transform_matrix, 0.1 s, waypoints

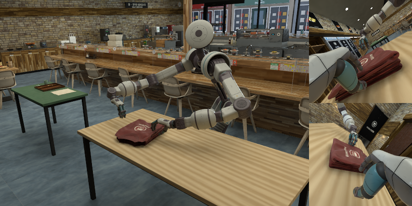R 846 -56 107, -8 30 -95, -23 92 31, 60, tips 22 17 153, 30 98 154, 6 98 154. L 615 286 68, 40 -42 -82, -57 58 -58, 39, tips 21 -28 153, 30 -87 154, 6 -88 155. Base. Camera 1092 2137 909, -23 -92 -30, -97 25 -4
right matrix: -0.970 -0.229 -0.079 0.846 -0.242 0.924 0.297 -0.056 0.005 0.307 -0.952 0.107; gripper: 0.060; thumb: 0.022 0.017 0.153; index: 0.030 0.098 0.154; middle: 0.006 0.098 0.154
left matrix: -0.716 -0.573 0.399 0.615 -0.698 0.584 -0.415 0.286 0.005 -0.576 -0.818 0.068; gripper: 0.039; thumb: 0.021 -0.028 0.153; index: 0.030 -0.087 0.154; middle: 0.006 -0.088 0.155
base: 0.000 0.000 0.000

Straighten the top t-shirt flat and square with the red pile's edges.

right matrix: -0.974 -0.216 -0.073 0.846 -0.228 0.927 0.297 -0.056 0.004 0.306 -0.952 0.107; thumb: 0.022 0.018 0.153; middle: 0.006 0.099 0.155
left matrix: -0.716 -0.573 0.399 0.617 -0.698 0.584 -0.415 0.284 0.005 -0.576 -0.818 0.067; gripper: 0.027; thumb: 0.021 -0.035 0.153; index: 0.030 -0.082 0.155; middle: 0.006 -0.080 0.155
base: 0.000 0.001 0.000
